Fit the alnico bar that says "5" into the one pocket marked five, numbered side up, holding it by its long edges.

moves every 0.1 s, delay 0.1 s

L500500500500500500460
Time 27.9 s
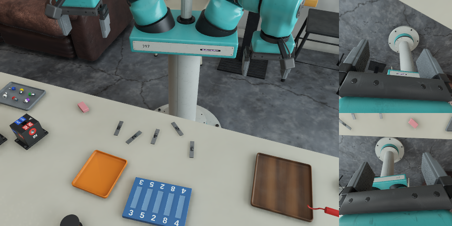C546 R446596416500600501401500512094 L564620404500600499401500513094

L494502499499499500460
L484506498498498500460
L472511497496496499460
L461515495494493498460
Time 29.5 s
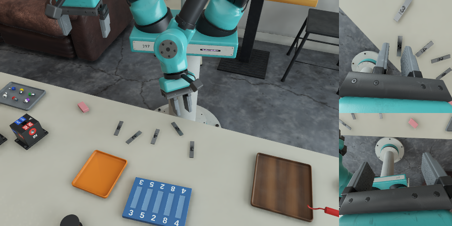C546 R446596416500600501401500512094 L507653397518590461408502462026

L494517498494493499500
L497515499497497499500
L499511500
L500507500
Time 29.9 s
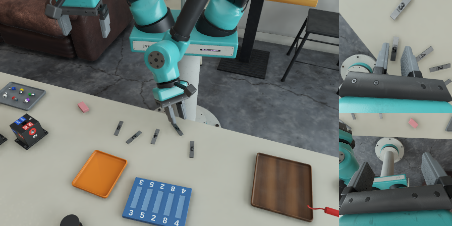C546 R446596416500600501401500512094 L505660397523587456411500454026

hold
hold
L500501499
L500506499
L500512498500499500500
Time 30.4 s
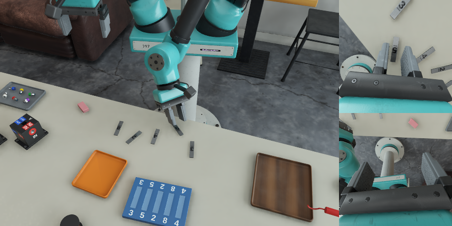C546 R446596416500600501401500512094 L505662396523587456411500454026

L500514498
L500512499
L500508500
L500505500
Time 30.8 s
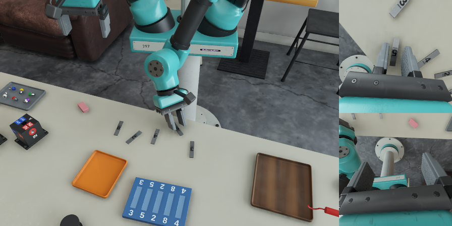C546 R446596416500600501401500512094 L505667396523587456412500453026

hold
hold
L500501500500500500474
hold
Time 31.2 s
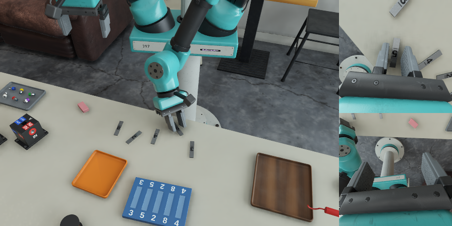C546 R446596416500600501401500512094 L505668396523587456411500454026

hold
hold
hold
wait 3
L500495498
